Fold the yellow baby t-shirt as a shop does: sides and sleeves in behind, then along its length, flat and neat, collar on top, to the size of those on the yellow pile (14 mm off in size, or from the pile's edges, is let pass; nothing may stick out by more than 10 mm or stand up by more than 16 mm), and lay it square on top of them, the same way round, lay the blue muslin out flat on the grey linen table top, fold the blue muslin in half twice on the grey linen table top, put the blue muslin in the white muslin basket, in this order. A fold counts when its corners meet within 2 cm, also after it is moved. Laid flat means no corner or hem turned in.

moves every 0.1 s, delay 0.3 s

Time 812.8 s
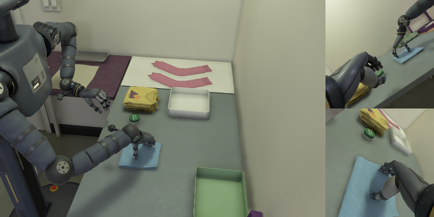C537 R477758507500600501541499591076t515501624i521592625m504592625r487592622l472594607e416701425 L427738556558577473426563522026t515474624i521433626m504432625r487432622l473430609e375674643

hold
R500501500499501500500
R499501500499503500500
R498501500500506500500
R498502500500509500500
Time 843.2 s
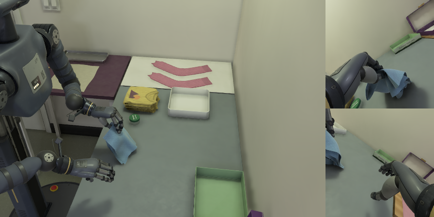C537 R443736449535592517593463507072t515503624i521590625m504590625r487591622l473591609e349684380 L452729507552584484417554510001t515465626i522449626m504448627r487452622l472451609e381725591

L484511505500500494500
L486510505499500495500
L488508504499500495500
L491506503500500496500
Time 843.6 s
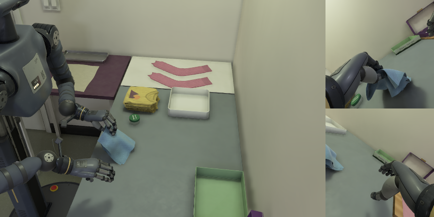C537 R443736449535592517593463507072t515503624i521590625m504590625r487591622l473591609e349684380 L445734508561578484422562510001t515465626i522449626m504448627r487452622l472451609e373724596

L494505502500500498500
L498502501500500499500
hold
L500500500
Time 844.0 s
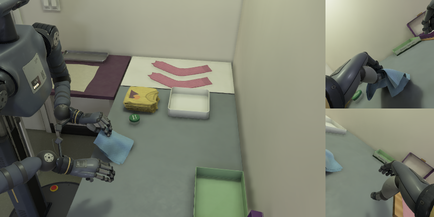C537 R443736449535592517593463507072t515503624i521590625m504590625r487591622l473591609e349684380 L439737510566573483427568509001t515465626i522449626m504448627r487452622l472451609e368722599

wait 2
L500501500
L499502500500500499500
L497504501
L496506501500500499500
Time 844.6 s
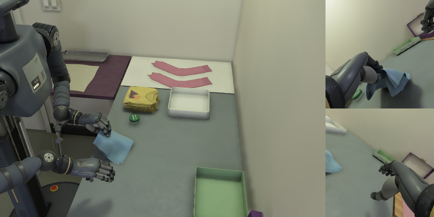C537 R443736449535592517593463507072t515503624i521590625m504590625r487591622l473591609e349684380 L439738510567572483428569509001t515465626i522449626m504448627r487452622l472451609e368722599

L496507501501500498500
L497507501e502499501
L498508501500500498500
L499509501
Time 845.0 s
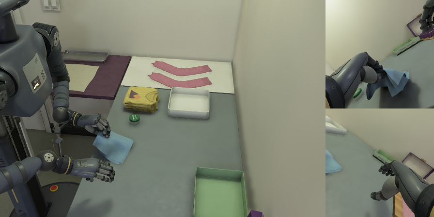C537 R443736449535592517593463507072t515503624i521590625m504590625r487591622l473591609e349684380 L438740510568571483429570510001t515465626i522449626m504448627r487452622l472451609e367722600

L500509502500500498500
L500508502500500498500
L500508503500500498500
L500508503500500498500
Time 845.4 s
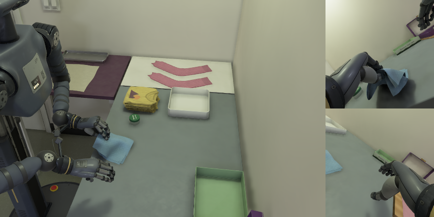C537 R443736449535592517593463507072t515503624i521590625m504590625r487591622l473591609e349684380 L437743511570569483431572510001t515465626i522449626m504448627r487452622l472451609e367722600

L501508503
L502508503500500498500
L502507503
L501506503500500499500
